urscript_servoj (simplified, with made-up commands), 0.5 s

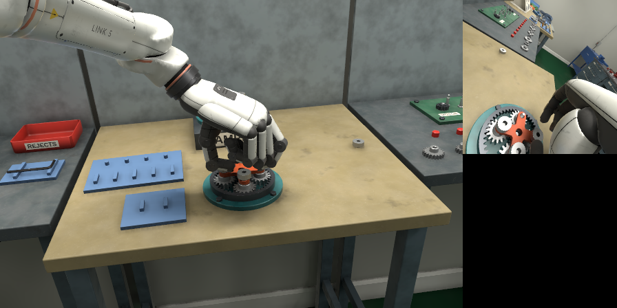R joints 17 18 95 -67 81 76, 573 -310 906, -2 -7 -100, -16 -99 7, 21, tips 24 37 154, 24 96 156, 9 62 104, -14 58 91, -31 56 81. Torso joints 363. Base. Camera -70 -291 1289, 88 1 -47, -2 -100 -6
servoj([0.2963, 0.3106, 1.6506, -1.1774, 1.4152, 1.3295])
rq_move(216)
set_thumb([0.024, 0.037, 0.154])
set_index([0.024, 0.096, 0.156])
set_middle([0.009, 0.062, 0.104])
set_ring([-0.014, 0.058, 0.091])
set_little([-0.031, 0.056, 0.081])
set_torso([0.363])
set_base([0.000, 0.000, 0.0000])

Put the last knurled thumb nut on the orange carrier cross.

servoj([0.3993, 0.4718, 1.3925, -1.0599, 1.2338, 1.0523])
rq_move(217)
set_thumb([0.023, 0.037, 0.154])
set_middle([0.008, 0.062, 0.105])
set_ring([-0.014, 0.058, 0.093])
set_little([-0.030, 0.056, 0.084])
set_base([0.000, 0.000, -0.0001])
